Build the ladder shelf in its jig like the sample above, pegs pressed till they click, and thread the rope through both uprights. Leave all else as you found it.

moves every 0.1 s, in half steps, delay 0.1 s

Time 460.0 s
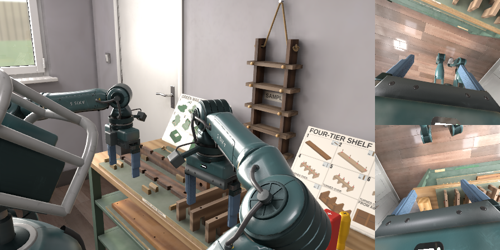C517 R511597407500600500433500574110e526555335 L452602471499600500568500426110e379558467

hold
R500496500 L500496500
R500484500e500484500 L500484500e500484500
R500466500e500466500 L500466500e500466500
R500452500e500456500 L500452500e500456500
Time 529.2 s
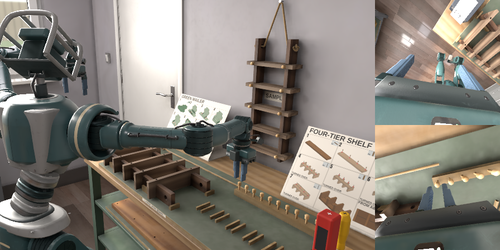C517 R550643540500600500561500421022e506580480 L368577634499600499588500452110e300534606

R500528500
R500516500
hold
hold
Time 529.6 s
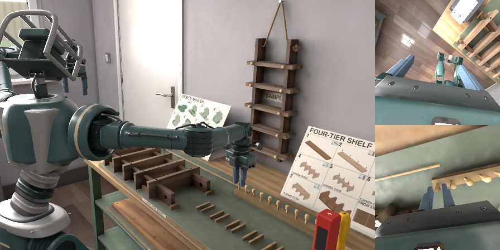C517 R550646540500600500561500421022e507581480 L368577634499600499588500452110e300534606

R500500500500500500478
hold
hold
hold
hold
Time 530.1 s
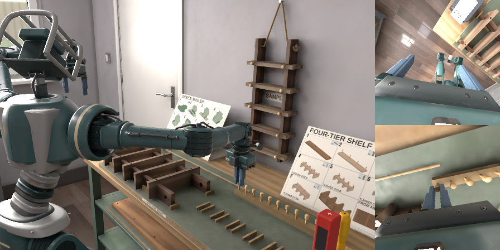C517 R550647540500600500561500421012e507581480 L368577634499600499588500452110e300534606

hold
R500474500
R499450502
R491438511
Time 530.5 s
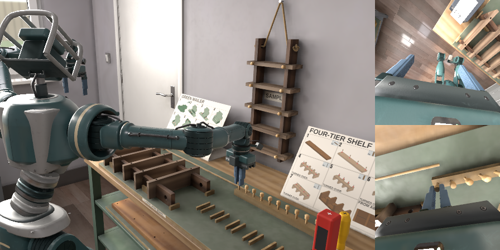C517 R550643540500600500561500421012e506580479 L368577634499600499588500452110e300534606

R479444520
R461454539
R444462555
R433466567498500499500
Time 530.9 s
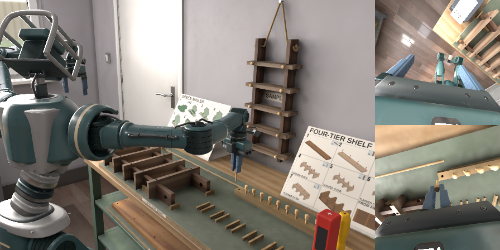C517 R544632546500600500561500421012e507578482 L368577634499600499588500452110e300534606

R427468573e505484538
R422476577
R420484576
R419492578
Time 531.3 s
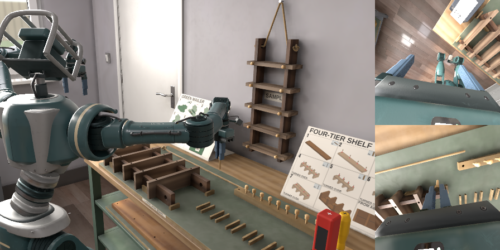C517 R528626562501600500561499421012e508576491 L368577634499600499588500452110e300533606

R421498579
R421500579
R421500579e494486573
R421500579
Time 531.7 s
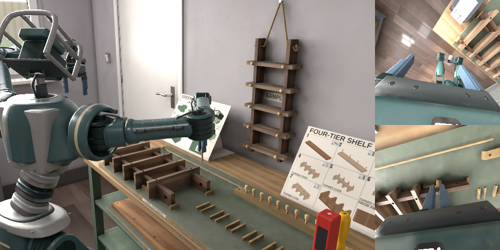C517 R511625579501600500561499420012e508574506 L368577634499600499588500452110e300534606

R421500579
R418502580
R421502579
R421500579
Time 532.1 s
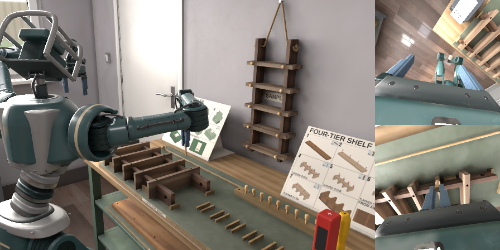C517 R494626595501600499561499421012e503573524 L368577634499600499588500452110e300534606

R421500579
R421500579
R421500579
R421500579
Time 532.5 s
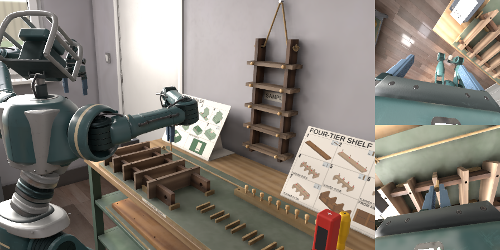C517 R477626612500600499561499420012e494573542 L368577634499600499588500452110e300534606

R421500579
R421500579
R421502579
R421504579
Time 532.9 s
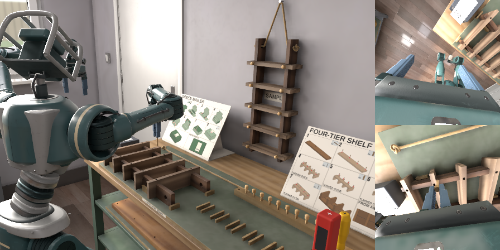C517 R460626629500600499561499420012e477573559 L368577634499600499588500452110e300534606

R425504576
R437506563
R454508547
R478506526
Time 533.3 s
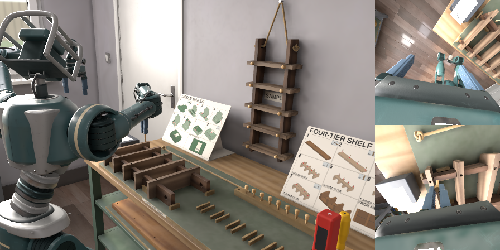C517 R445627643500600499561499421012e456575570 L368577634499600499588500452110e300534606

hold
hold
hold
R501508498
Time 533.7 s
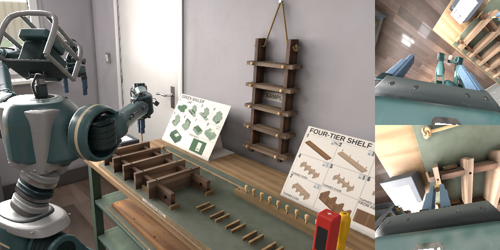C517 R443627645500600500561500420012e454575571 L368577634499600499588500452110e300534606

R500518496500502500500
R502532497
R501542498
R501544498
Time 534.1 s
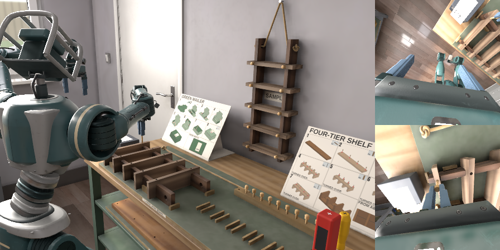C517 R443632644500600500560500420012e456578571 L368577634499600499588500452110e300534606

R501538498
R500536500
R500536500
R500532500
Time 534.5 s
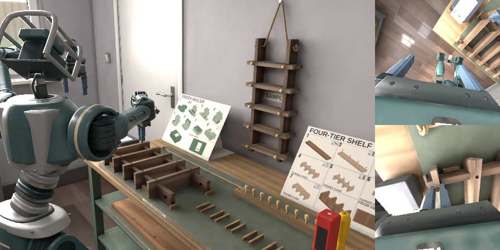C517 R443639644500600500560500420012e456581571 L368577633499600499588500452110e300534606

hold
hold
R501510498500500500516
R501504498
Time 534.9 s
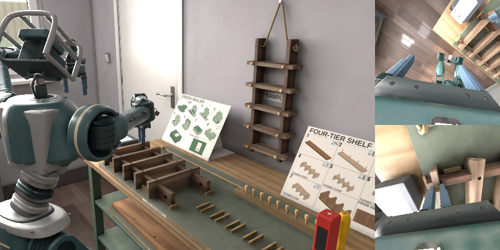C517 R443640644501600500560500420014e456581571 L368577633499600499588500452110e300534606

R500500500
hold
R497494501
R500490500
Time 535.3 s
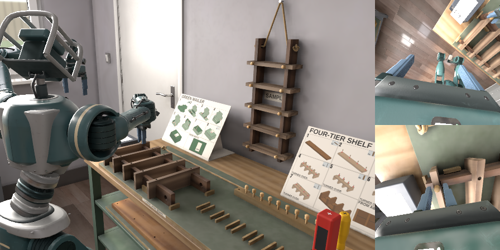C517 R443640644501600500560500420028e457581571 L368577634499600499588500452110e300534606

R504474498
R508462491498502499500
R520468477
R536484463500500500500
